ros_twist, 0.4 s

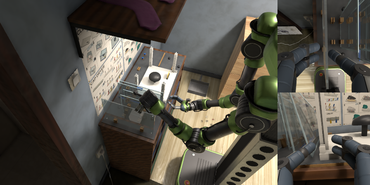R 457 -195 854, 98 3 19, 3 -100 -1, 30, tips 0 -24 145, 12 23 147, -12 23 146. L 587 110 1087, 37 -4 -93, -11 -99 0, 16, tips 0 17 145, 12 -16 146, -12 -16 146. Base. Camera 319 803 2105, 24 -60 -76, -93 -36 0

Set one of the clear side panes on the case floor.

right_twist: {linear: {x: 0.000, y: -0.001, z: 0.000}, angular: {x: 0.00, y: 0.00, z: 0.00}}
right_gripper: {position: 0.030}
right_thumb: {thumb_x: 0.000, thumb_y: 0.000, thumb_z: 0.000}
right_index: {index_x: 0.000, index_y: 0.000, index_z: 0.000}
right_middle: {middle_x: 0.000, middle_y: 0.000, middle_z: 0.000}
left_twist: {linear: {x: 0.114, y: -0.187, z: -0.081}, angular: {x: -0.01, y: 0.08, z: 0.19}}
left_gripper: {position: 0.016}
left_thumb: {thumb_x: 0.000, thumb_y: 0.000, thumb_z: 0.000}
left_index: {index_x: 0.000, index_y: 0.000, index_z: 0.000}
left_middle: {middle_x: 0.000, middle_y: 0.000, middle_z: 0.000}
cmd_vel: {linear: {x: 0.000, y: 0.000}, angular: {z: 0.000}}
